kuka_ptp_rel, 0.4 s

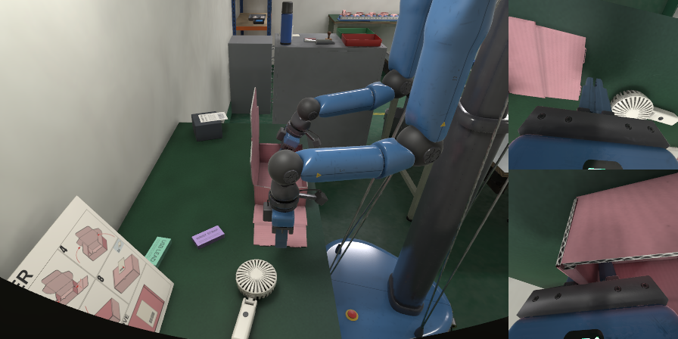R joints -30 -8 94 -14 -65 23, 437 -69 23, 43 -1 -90, -16 98 -9, 22. L joints 29 -9 104 0 -95 -17, 343 358 48, 0 0 -100, -19 98 0, 4. Torso joints 761. Base. Camera 257 919 648, 22 -80 -56, -97 -26 -1

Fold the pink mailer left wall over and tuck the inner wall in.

L: PTP_REL {A1 -1.32, A2 0.41, A3 -5.79, A4 -0.02, A5 5.01, A6 1.33}
L: GRIP(7.2)
